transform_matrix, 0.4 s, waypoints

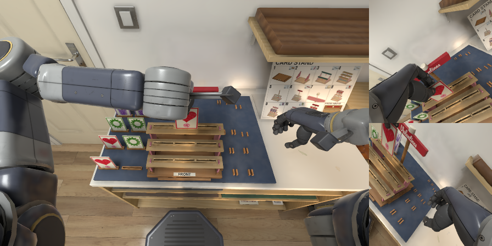R 340 -292 280, -1 0 -100, 96 29 -1, 32, tips 15 23 124, 21 70 126, 4 70 125, -12 71 122, -27 73 109. L 407 -8 329, 11 -6 -99, -99 4 -11, 0, tips 15 -40 124, 23 -52 126, 6 -52 125, -10 -42 56, -22 -42 51. Base. Head 0 54. Camera 105 -1 682, 58 0 -81, 0 -100 0
right matrix: -0.290 0.957 -0.005 0.340 0.957 0.290 -0.001 -0.292 0.001 -0.005 -1.000 0.280; gripper: 0.032; thumb: 0.015 0.023 0.124; index: 0.021 0.070 0.126; middle: 0.004 0.070 0.125; ring: -0.012 0.071 0.122; little: -0.027 0.073 0.109
left matrix: -0.045 -0.993 0.112 0.407 -0.997 0.038 -0.061 -0.008 0.057 -0.114 -0.992 0.329; gripper: 0.000; thumb: 0.015 -0.040 0.124; index: 0.023 -0.052 0.126; middle: 0.006 -0.052 0.125; ring: -0.010 -0.042 0.056; little: -0.022 -0.042 0.051
base: 0.000 0.000 0.000
head: 0.000 0.951

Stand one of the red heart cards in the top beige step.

right middle: 0.004 0.071 0.125
left matrix: -0.058 -0.991 0.120 0.437 -0.995 0.048 -0.084 -0.079 0.077 -0.124 -0.989 0.308; thumb: 0.017 -0.058 0.116; index: 0.021 -0.042 0.122; middle: 0.005 -0.043 0.120; ring: -0.011 -0.042 0.057; little: -0.021 -0.042 0.051
